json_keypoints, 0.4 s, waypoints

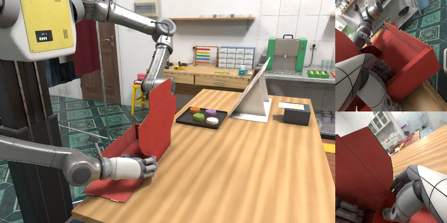R 558 -98 908, -6 94 -33, 100 5 -4, 37, tips 14 24 134, 25 76 135, 7 76 135, -12 76 132. L 506 99 871, 10 4 -99, -2 100 4, 66, tips 12 -10 134, 25 -93 135, 6 -91 135, -12 -92 131. Base. Camera 943 -759 1366, -38 85 -35, 91 41 -1
{"right": {"points": [565.3, -210.6, 947.7, 529.8, -99.2, 908.6, 586.4, -96.3, 906.5], "thumb": [14.1, 23.5, 134.2], "index": [24.7, 76.4, 135.4], "middle": [6.6, 76.5, 135.3], "ring": [-11.6, 76.4, 131.7]}, "left": {"points": [494.2, 94.7, 990.2, 505.2, 142.5, 872.5, 506.7, 56.2, 869.3], "thumb": [11.9, -9.7, 134.2], "index": [24.8, -93.3, 135.2], "middle": [6.3, -91.4, 135.4], "ring": [-11.7, -91.9, 131.2]}, "base": [0.0, 0.0, 0.000]}

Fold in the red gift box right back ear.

{"right": {"points": [574.9, -192.3, 945.9, 549.4, -80.9, 906.2, 580.4, -78.5, 905.1], "thumb": [15.5, 40.1, 131.7], "index": [24.5, 68.0, 134.2], "middle": [6.6, 71.5, 134.3], "ring": [-11.6, 70.8, 131.7]}, "left": {"points": [494.2, 94.2, 980.3, 505.6, 145.5, 864.3, 507.2, 60.4, 858.2], "thumb": [12.2, -9.8, 134.2], "index": [25.8, -91.3, 136.2], "middle": [6.3, -92.0, 135.4], "ring": [-11.7, -92.1, 131.2]}, "base": [0.0, 0.1, 0.000]}
